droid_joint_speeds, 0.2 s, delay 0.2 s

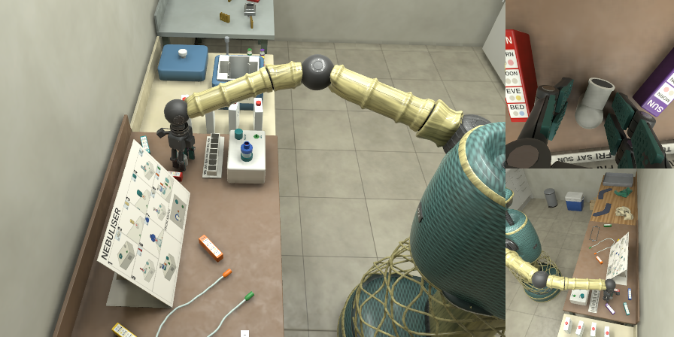R joints 101 19 58 51 118 75 40, 1004 -186 23, 0 1 -100, -25 -97 -1, 54. Torso joints 557. Base. Camera 574 826 1192, 11 -65 -75, -98 -19 2

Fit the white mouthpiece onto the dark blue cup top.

[0.00, 0.00, 0.00, 0.00, 0.00, 0.00, 0.00, 0.83, 0.000, 0.000, 0.000, 0.00]
